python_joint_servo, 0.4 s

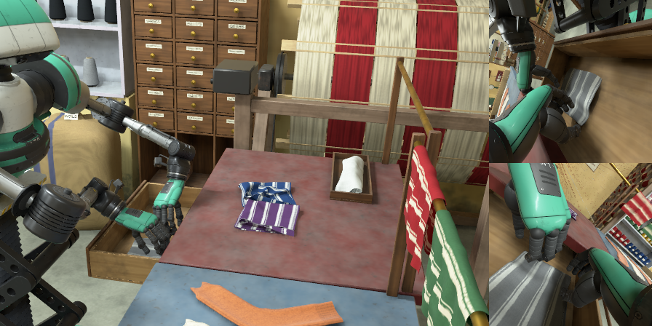R joints 77 11 -113 110 8 -94 113, 411 66 741, 30 0 -95, 95 -1 30, 36, tips 14 21 124, 21 72 125, 4 72 125, -12 73 122, -27 75 109. L joints 34 57 -42 108 87 -70 -93, 425 182 744, 31 -4 -95, 46 88 11, 36, tips 15 -21 124, 21 -72 125, 4 -73 125, -13 -73 122, -28 -75 109. Torso joints 210. Base. Camera 845 -1105 1513, -15 91 -39, 98 18 3
right.servo_j([1.342, 0.200, -1.972, 1.916, 0.133, -1.648, 1.981])
right.gripper.move(0.036)
right.move_thumb(0.014, 0.021, 0.124)
right.move_index(0.021, 0.072, 0.125)
right.move_middle(0.004, 0.072, 0.125)
right.move_ring(-0.012, 0.073, 0.122)
right.move_little(-0.027, 0.075, 0.109)
left.servo_j([0.593, 0.987, -0.731, 1.884, 1.524, -1.220, -1.618])
left.gripper.move(0.036)
left.move_thumb(0.015, -0.021, 0.124)
left.move_index(0.021, -0.072, 0.125)
left.move_middle(0.004, -0.073, 0.125)
left.move_ring(-0.013, -0.073, 0.122)
left.move_little(-0.028, -0.075, 0.109)
torso.move(0.210)
base.move(0.000, 0.000, 0.000)

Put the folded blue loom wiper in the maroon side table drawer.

right.servo_j([1.347, 0.201, -1.963, 1.927, 0.141, -1.659, 1.974])
right.gripper.move(0.037)
right.move_thumb(0.015, 0.021, 0.124)
right.move_ring(-0.012, 0.072, 0.121)
left.servo_j([0.596, 0.994, -0.725, 1.894, 1.531, -1.227, -1.611])
